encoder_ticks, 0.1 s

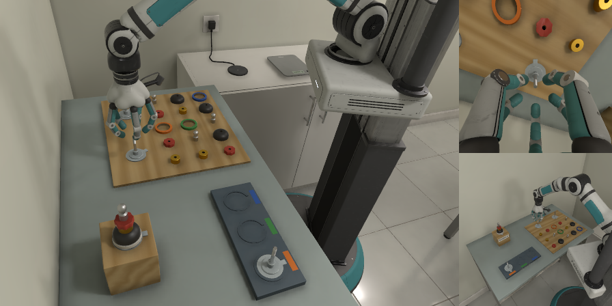R joints -22 53 73 0 54 -62, 668 249 107, 0 0 -100, 11 99 0, 49, tips 0 -32 147, 31 -10 147, 19 26 147, -19 26 146, -31 -10 147. Torso joints 777. Base. Camera 410 992 668, -2 -77 -64, -100 -5 8
1796,2647,2883,2050,2660,1346,49,0,-32,147,31,-10,147,19,26,147,-19,26,146,-31,-10,147,777,0,0,2048

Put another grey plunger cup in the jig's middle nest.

1796,2651,2884,2050,2656,1347,48,0,-30,147,29,-9,147,18,25,147,-18,25,146,-29,-9,147,776,0,0,2048
